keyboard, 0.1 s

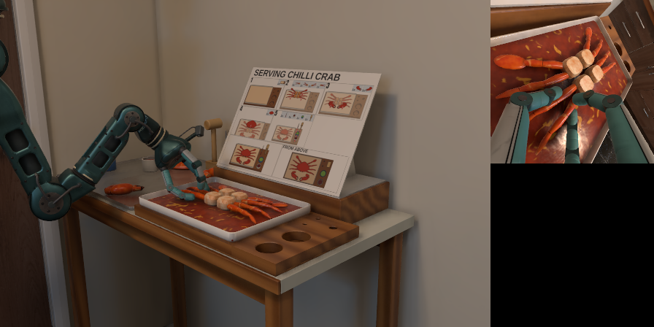R -119 370 1215, 61 70 -38, -35 -20 -92, 27, tips 0 -28 152, 8 5 146, -24 14 152. Base. Camera 434, 0 25 97, 100 2 0

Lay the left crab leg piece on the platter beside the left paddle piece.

> x15 thumb 0 -5 2 middle -5 4 3
